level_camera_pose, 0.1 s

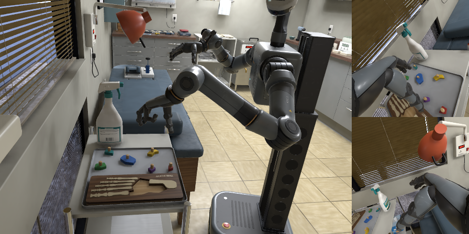R 52 284 1388, -35 54 -76, -94 -17 31, 96, tips 17 -13 122, 29 106 124, 6 107 125, -18 107 121. L -41 419 874, -5 100 2, 92 6 -40, 95, tips 17 10 123, 29 -101 125, 6 -102 125, -13 -40 67. Camera 1414, 3 40 92, 100 -6 0
R513571597465554424406483531096t500500500i500500500m500500500r500500500 L490605469495600502592506460095t500500500i500500500m500500500r500500500

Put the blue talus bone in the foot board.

L488607469495600502592506461074t500488501i499512500m500512500r500501500
